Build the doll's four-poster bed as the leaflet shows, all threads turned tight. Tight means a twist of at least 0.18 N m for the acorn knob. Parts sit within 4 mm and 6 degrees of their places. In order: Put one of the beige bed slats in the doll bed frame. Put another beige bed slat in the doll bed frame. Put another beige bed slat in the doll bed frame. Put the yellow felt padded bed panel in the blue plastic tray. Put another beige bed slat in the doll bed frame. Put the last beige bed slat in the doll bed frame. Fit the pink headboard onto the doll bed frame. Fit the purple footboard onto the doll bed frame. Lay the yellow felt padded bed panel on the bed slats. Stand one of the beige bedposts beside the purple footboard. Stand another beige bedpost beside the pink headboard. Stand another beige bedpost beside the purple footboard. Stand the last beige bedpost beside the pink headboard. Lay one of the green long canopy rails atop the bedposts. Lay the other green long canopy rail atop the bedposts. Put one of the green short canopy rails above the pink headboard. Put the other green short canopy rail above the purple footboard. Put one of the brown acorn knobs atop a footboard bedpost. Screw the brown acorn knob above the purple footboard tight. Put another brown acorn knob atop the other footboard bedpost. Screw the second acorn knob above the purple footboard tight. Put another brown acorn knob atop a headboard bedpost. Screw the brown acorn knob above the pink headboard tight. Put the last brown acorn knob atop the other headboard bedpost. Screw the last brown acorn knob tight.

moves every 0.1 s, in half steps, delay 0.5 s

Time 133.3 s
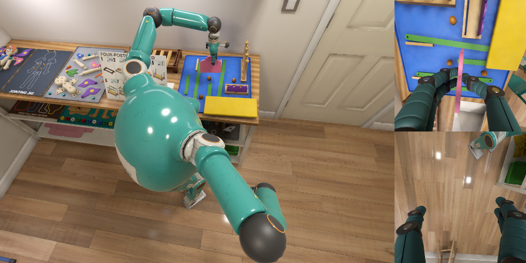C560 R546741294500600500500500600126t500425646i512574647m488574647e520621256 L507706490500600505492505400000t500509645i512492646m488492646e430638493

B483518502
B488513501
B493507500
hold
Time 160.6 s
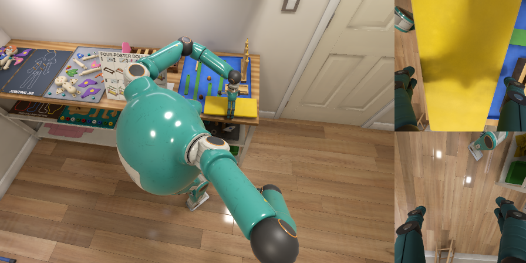C560 R556741291500600500498500600126t500425646i512574647m488574647e534621253 L538750441500600500511500599126t500587638i512414639m488413639e475666473

Lt500501499i500506503m500506503
Li500505503m500501501
Lt500498501i500501501m500503501
Lt500493503i500502500m500504501
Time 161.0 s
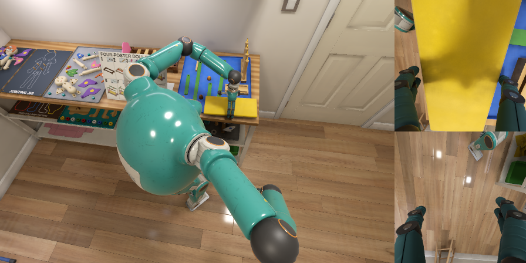C560 R556741291500600500498500600126t500425646i512574647m488574647e534621253 L538750441500600500511500599126t500580643i512420643m488420643e475666473

Lt500489505i500504501m500508503
Lt500491504
Lt500490504i500506503m500509504
Li500506503
Li500506503m500509504
Lm500509503
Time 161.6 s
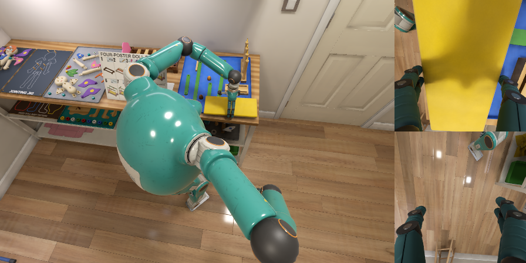C560 R556741291500600500498500600126t500425646i512574647m488574647e534621253 L538750441500600500511500599126t500578644i512424645m488424645e475666473

hold
L500498500
L501472502t500490504i500507502m500509502
L498442507
L486420523e477444522
L471420542
L456434568
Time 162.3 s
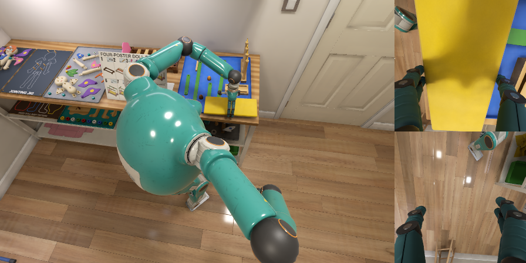C560 R556741291500600500498500600126t500425646i512574647m488574647e534621253 L538749441500600500511500599126t500575645i512427647m488428647e475666473

L447454586
L442468596t500492503m500508502
L441476598
L441478598
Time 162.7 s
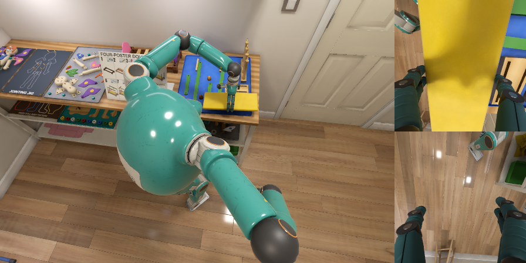C560 R556741291500600500498500600126t500425646i512574647m488574647e533621253 L534733448500600500511500599126t500573646i512429647m488429647e470656478

L440478596502502499500
L442480598
L446482601
L449482604e447484506
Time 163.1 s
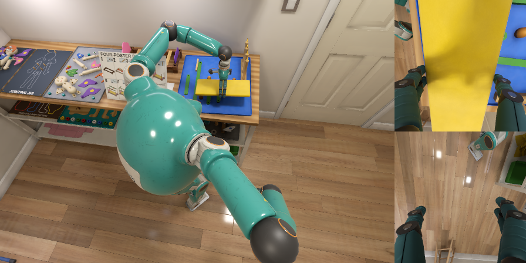C560 R556741291500600500498500600126t500425646i512574647m488574647e533621253 L521726468500600499510501599124t500571647i512430648m488431647e453651486

L451482603e457486503
L456484606e467494502
L456486606t500495501m500507502e477498501
L451488605501502502500
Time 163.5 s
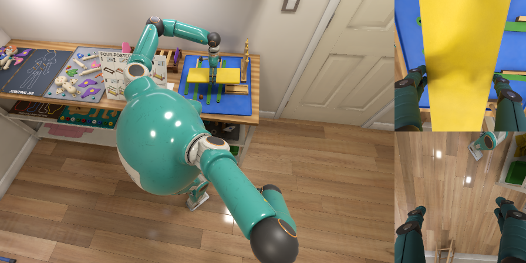C560 R556741291500600500498500600126t500425646i512574647m488574647e533621253 L510723487501600500511500599122t500570648i512430648m488431647e437648489

L446488601
L432492590
L418492578m500508502
L403494559
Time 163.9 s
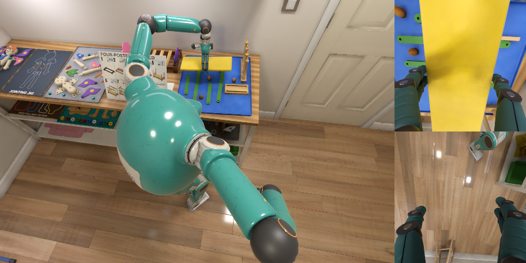C560 R556741291500600500498500600126t500425646i512574647m488574647e533621253 L499719510500600500511500599121t500570648i512431648m488432647e429646490

L395498545502500499500
L390500538
L389500535500502500500
L389498533
